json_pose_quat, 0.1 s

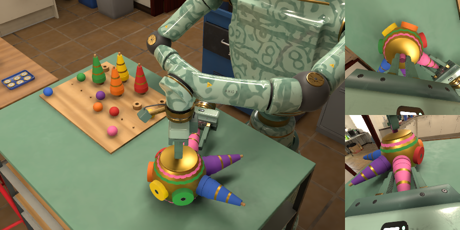R 462 -26 924, 88 40 -26, 42 -91 1, 46. L 574 24 1015, 2 -1 -100, -75 -66 -1, 16. Base. Camera 1050 469 1700, -54 -53 -65, -69 72 -2
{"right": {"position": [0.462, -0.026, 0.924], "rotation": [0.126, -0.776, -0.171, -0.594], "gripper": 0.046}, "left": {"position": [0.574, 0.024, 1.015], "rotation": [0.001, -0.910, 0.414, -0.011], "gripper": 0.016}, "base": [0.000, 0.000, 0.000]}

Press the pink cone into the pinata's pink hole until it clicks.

{"right": {"position": [0.473, -0.022, 0.925], "gripper": 0.043}, "left": {"position": [0.570, 0.022, 1.003], "rotation": [0.000, -0.911, 0.413, -0.006], "gripper": 0.000}}
